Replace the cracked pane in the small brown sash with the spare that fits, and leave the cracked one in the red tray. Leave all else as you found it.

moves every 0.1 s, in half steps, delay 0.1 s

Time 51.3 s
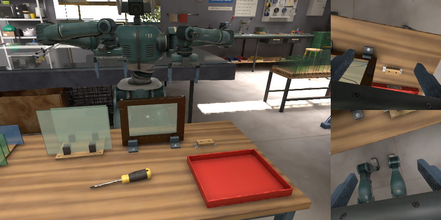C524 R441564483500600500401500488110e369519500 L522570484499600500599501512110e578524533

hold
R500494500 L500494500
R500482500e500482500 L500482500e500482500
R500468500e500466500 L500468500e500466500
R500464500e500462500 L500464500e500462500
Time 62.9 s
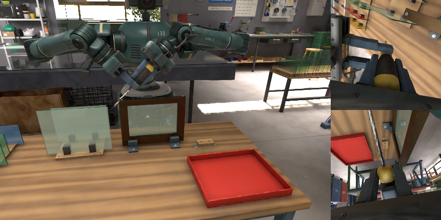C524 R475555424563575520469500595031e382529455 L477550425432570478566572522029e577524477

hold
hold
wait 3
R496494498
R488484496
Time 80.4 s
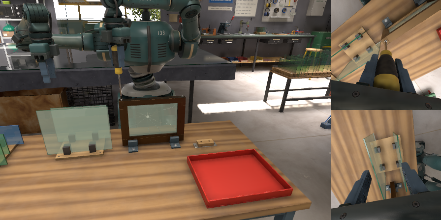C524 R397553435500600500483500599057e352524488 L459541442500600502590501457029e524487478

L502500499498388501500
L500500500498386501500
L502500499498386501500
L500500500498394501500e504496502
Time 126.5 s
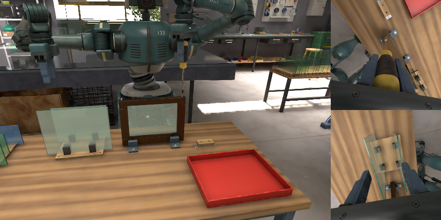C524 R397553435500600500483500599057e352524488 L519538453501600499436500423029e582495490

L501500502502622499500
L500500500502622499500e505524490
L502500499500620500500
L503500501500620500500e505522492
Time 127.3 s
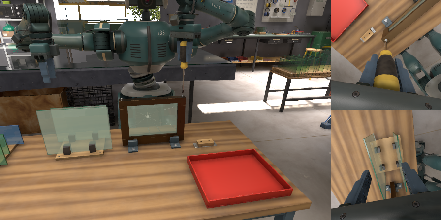C524 R397553435500600500483500599057e352524488 L520538453499600499435500576029e584506486

L501500502500504500500
hold
L500502500500502500500
L500512500500504500500
L500524500500500500500
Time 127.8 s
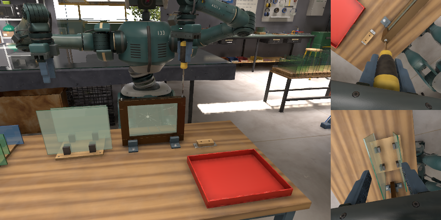C524 R397553435500600500483500599057e352524488 L520539453499600499437500578029e584506486

L500518500500460500500
L500508500500416500500
L498506501500392500500e497480507
L497506499500386500500
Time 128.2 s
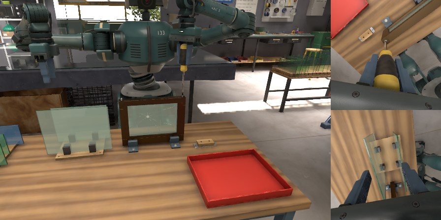C524 R397553435500600500483500599057e352524488 L520541453499600498413500549029e584505487

L499506498500386500500e495476508
L499506498500388500500
L499506498500388500500
L499506498500386500500e493476507
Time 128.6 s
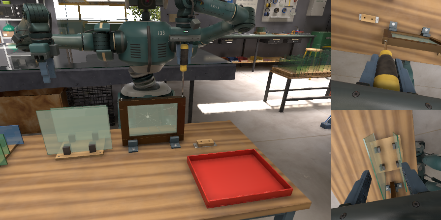C524 R397553435500600500483500599057e352524488 L519541453500600498402500480029e584501488

L499506498500386500500
L499506498500386500500
L501504497500388500500e494476509
L501504497500388500500
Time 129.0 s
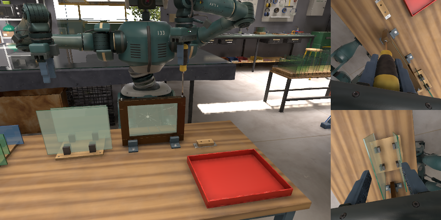C524 R397553435500600500483500599057e352524488 L519541453501600499448500415029e583497490

L501504497499386498500
L501504497499386498500e490474511
L501504497498386501500
L502504496498386501500e493474514
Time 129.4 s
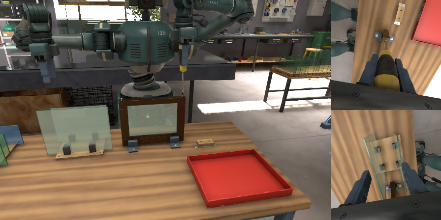C524 R397553435500600500483500599057e352524488 L519541452501600501527501404029e581492492

L502504496498386501500
L502504496497388499500
L503504498497388499500e492472517
L503504498497386499500
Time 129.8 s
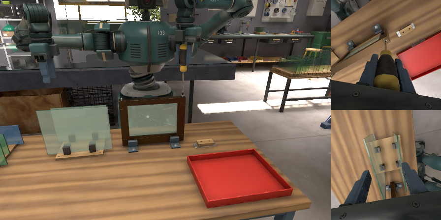C524 R397553435500600500483500599057e352524488 L519541452500600502593501463029e580485496

L503504498497386499500e489470519
L503504498497386499500
L503502498497388499500e485470521
L503502498497394499500
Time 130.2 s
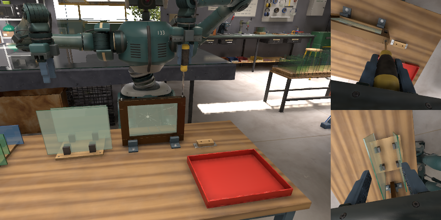C524 R397553435500600500483500599057e352524488 L520541452499600502594501533029e578481499

L502494499497432499500
L502486499499482498500
L501482497499544498500e501502497
L499486498499594498500e507516486
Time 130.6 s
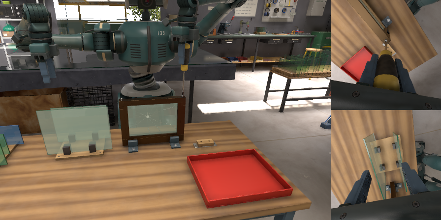C524 R397553435500600500483500599057e352524488 L520540452498600501568500573029e576477502

L497492499502616499500e510526479
L497498499502620499500e511530476
L497500499502622499500
L498500501502622499500e509528480
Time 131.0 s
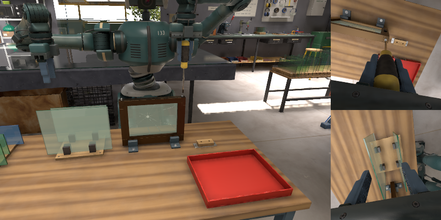C524 R397553435500600500483500599057e352524488 L520538452500600501600500494029e579484497

L498500501502620499500
L498500501502620499500e506524484
L498500501502622499500
L498500501502622499500e506524487
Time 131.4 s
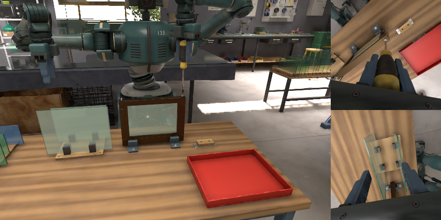C524 R397553435500600500483500599057e352524488 L519538452501600501559500419029e580490493

L499502503502622499500
L499500503502620499500e507524488
L499500503500620500500
L499500503500622500500e508524490
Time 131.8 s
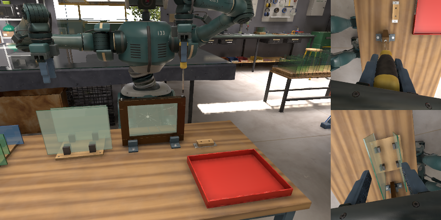C524 R397553435500600500483500599057e352524488 L519538452502600500485500401029e581494491

L501500502502622499500
L501500502502622499500e503524491
L501500502503622501500
L503500501502622499500e505522492
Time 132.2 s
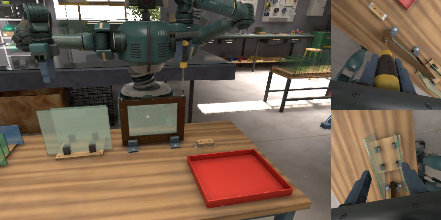C524 R397553435500600500483500599057e352524488 L519538453501600498408500460029e583501488

L502500499500622500500e504502502
L501500502500622500500e504500502
L501500502502620499500
L502500499502612499500e501522490
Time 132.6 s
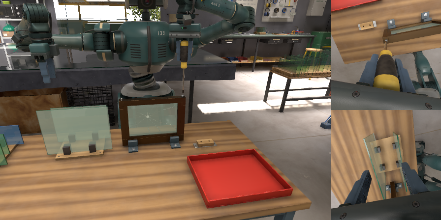C524 R397553435500600500483500599057e352523488 L520538453500600498411501546029e584503487

L501500497500572500500
L500498500500528500500
hold
L500500500
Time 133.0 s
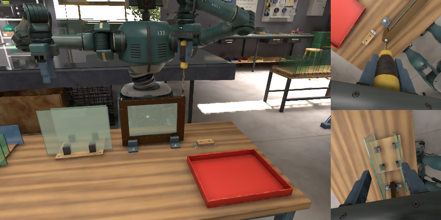C524 R397553435500600500483500599057e352524488 L520538453499600498438501579029e584505487

L500502500500500500500
L500506500500502500500
L500510500
L500516500501502502500
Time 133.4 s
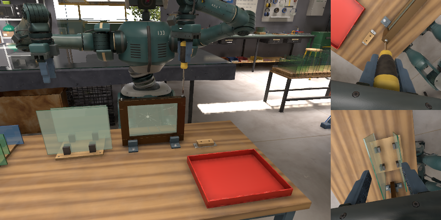C524 R397553435500600500483500599057e352524488 L520539453499600499439501579029e584505486

L500518500501494502500
L500512500500454500500e503494505
L498506501500412500500e500482507
L498506501500392500500
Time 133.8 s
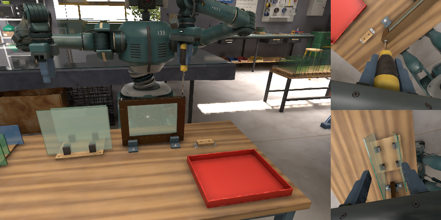C524 R397553435500600500483500599057e352524488 L520541453499600498418500557029e584504487

L497506499500388500500e495478508
L497506499500388500500
L497506499500388500500
L499506498500388500500e495476508
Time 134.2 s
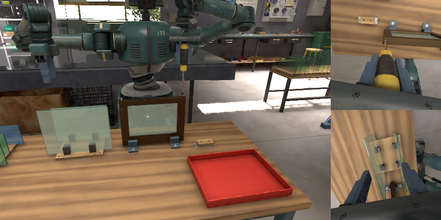C524 R397553435500600500483500599057e352524488 L519541453500600498401500490029e584501488

L499504498500386500500
L499504498500386500500
L499504498500388500500e492476510
L501504497500388500500
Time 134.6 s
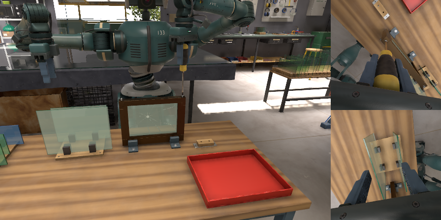C524 R397553435500600500483500599057e352524488 L519541453501600499440500420029e583496490

L501504497500386500500e492476510
L501504497500386500500
L501504497500388500500e492474513
L501504497499388498500
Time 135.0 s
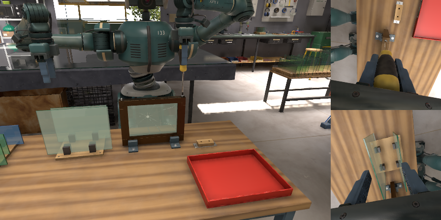C524 R397553435500600500483500599057e352524488 L519541452501600501517501401029e581491492

L501504497497386499500e491472515
L502502496498386501500
L503502498498388501500e492474517
L503502498498388501500
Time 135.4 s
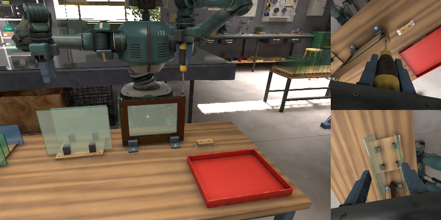C524 R397553435500600500483500599057e352524488 L519541452500600502583501445029e580486495

L502502499499388498500e489470519
L502502499499388498500
L503502498497388499500e485470521
L504502500497388499500
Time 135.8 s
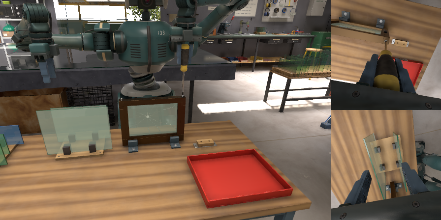C524 R397553435500600500483500599057e352524488 L519541452499600502597501523029e577480499

L503500501497396499500e484470523
L502492499499434498500
L502482499499474498500
L502474499497498499500
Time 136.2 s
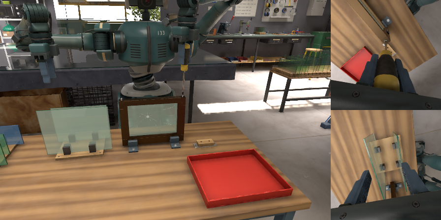C524 R397553435500600500483500599057e352524488 L520540452498600501567500575029e574475503

L504474502498508501500
L510486505498526504500
L520498506496546505500e534518512
L528508510494564506500e545528514
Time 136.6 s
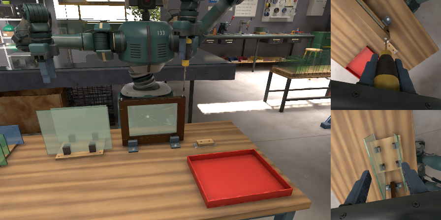C524 R397553435500600500483500599057e352524488 L522537453496600499579503561029e578476505

R503500501 L532512513493574507500e553538516
R513502501 L535514513494576509500e556544516
R528502503 L535514513494578509500e552546518
R557504506 L533514514493578507500e548546519
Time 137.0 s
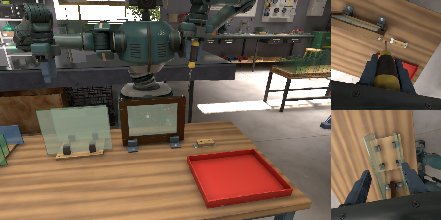C524 R400553435500600500483500599057e353523487 L529539456489599498599512511029e590485509

R583506511 L533514514491578508500e544546519
R606506512 L535512513491578508500e539544520
R617506515 L535512513491578508500e536542522
R622508516 L535514513488578508500
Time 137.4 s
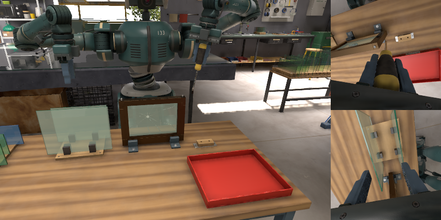C524 R417554437499600500483500599057e357522479 L536542458482598498591516461029e596492512

R623508518 L533514514485578507500
R623508518e577480428 L533512514481578508500
R622508516e585478433 L532512513479576509500
R621506514e593480437 L532512513479576509500
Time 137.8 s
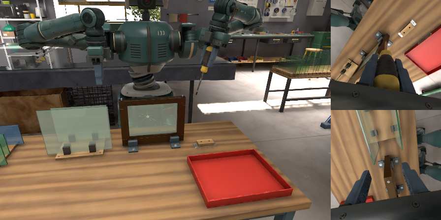C524 R444556441499600500483499599057e372518463 L543544461475597498554512417029e603502517

R622508516 L532512513477576508500
R622508516 L532512513477574508500
R621508514 L532512513478574510500
R611506514 L532512513478576510500e512526530
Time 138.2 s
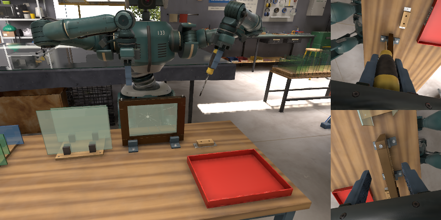C524 R470558444499600500483499599057e394514450 L550547464468595498503498400029e608510524

R594506513 L530510514475574509500e510522530
R568504509 L528510513477570508500e508522523
R541502504 L525508513481564508500e505518516
R518502502 L520508509487546506500e504512514
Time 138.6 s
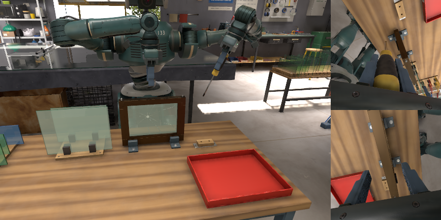C524 R488559446499600500483500599057e413513446 L556549467461592501453481414029e610516530

L512504504491528504500
L505502504494514502500
L501500502
hold
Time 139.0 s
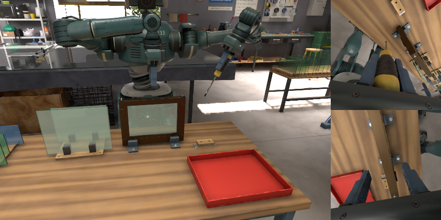C524 R489559446500600500483500599057e415513446 L558550468459591502438474426029e611518532

hold
R499512498
R499528498
R497550499
R496568498
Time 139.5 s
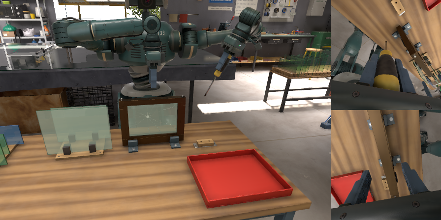C524 R489563446500600500483500599057e415516445 L558550468459591502439474425029e611518532

R496572498
R497562499
R498548501
R500534500
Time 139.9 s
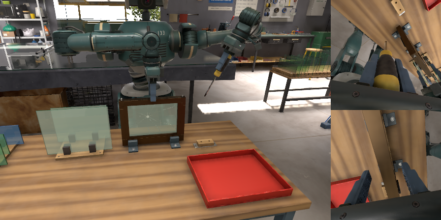C524 R488577446500600500483500599057e414523444 L558550468459591502439474425029e611518532

R500518500501500497500
hold
R501500502500500500500
hold
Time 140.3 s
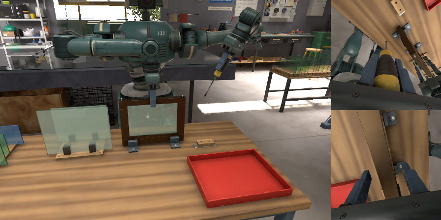C524 R488580446501600501483500599057e413524444 L558550468459591502439474425029e611518532

R500500500500500500460
R499498498500500500460
R500498500500500500460
R500500500500500500460
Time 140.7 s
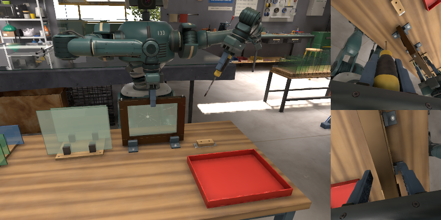C524 R488580446500600500483500599046e414524444 L558550468459591502439474425029e611518532

R500500500500500500463
hold
R500500500
hold
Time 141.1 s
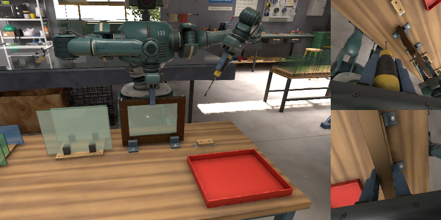C524 R488580446500600500483500599024e414524444 L558550468459591502439474425029e611518532

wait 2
R500494500
R500486500
R500474500
R500470500
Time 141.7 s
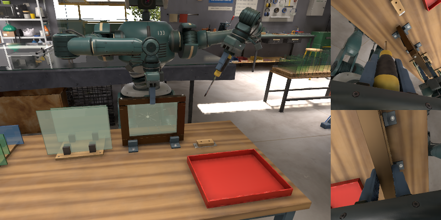C524 R488578446500600501483500599024e414523444 L558550468459591502439474425029e611518532

R500468500e499474503
R500472500e499476503
R500482500e498490501
hold
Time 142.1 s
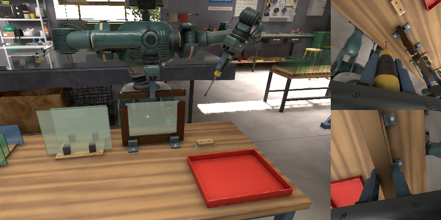C524 R488572446500600500483500599024e414519445 L558550468459591502439474425029e611518532

hold
hold
R499506513
R494512528
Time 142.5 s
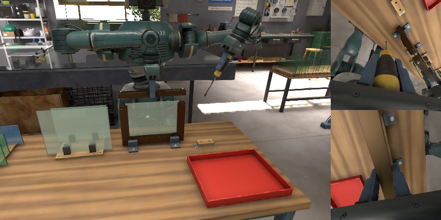C524 R488573447500600500483500599024e414519445 L558550468459591502439474425029e611518532

R490524551
R486538571
R486562581
R486582581
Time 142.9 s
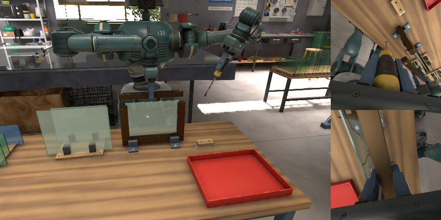C524 R486579458500600500483500599024e413522444 L558550468459591502439474425029e611518532

R489600564
R494610542
R497618521
R500618507
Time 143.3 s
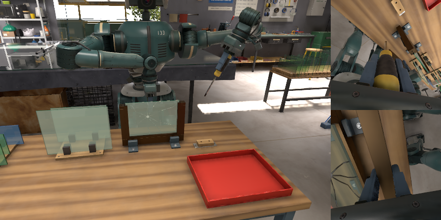C524 R484601470500600501483499598024e415533444 L558550468459591502439474425029e611518532

R500608500
R500592500e510546508
R500566500
R500542500
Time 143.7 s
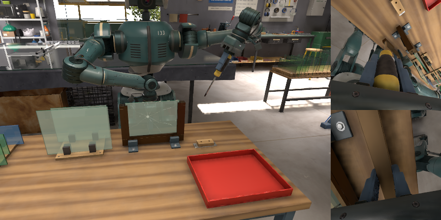C524 R484624471500600501483499598024e417547446 L558550468459591502439474425029e611518532

R502526499
R500520500
hold
hold
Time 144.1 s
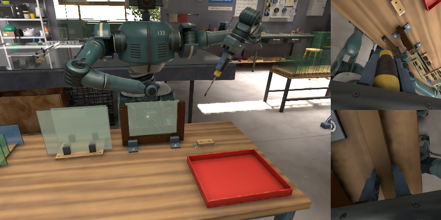C524 R484628471500600500483500598024e418549446 L558550468459591502439474425029e611518532

hold
R500506500500500500520
hold
hold
R498506508
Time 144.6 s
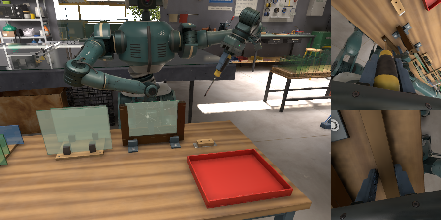C524 R484628469500600500483500598037e418549446 L558550467459591502439474425029e611518532

hold
hold
hold
hold
R497500509
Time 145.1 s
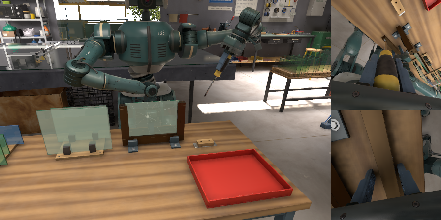C524 R484628469500600500483500598042e418549446 L558550468459591502439474425029e611518532

R497488509
R499462503
R500432500
R501408494500500500497
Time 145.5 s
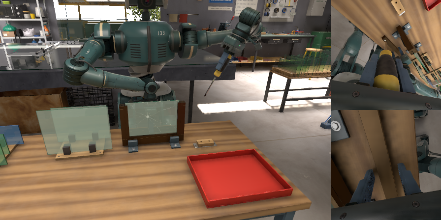C524 R484623471500600500483500598044e417548446 L558550468459591502439474425029e611518532

R501392487
R503386475
R506388461
R510394449500500500497e490434499 Le500500500
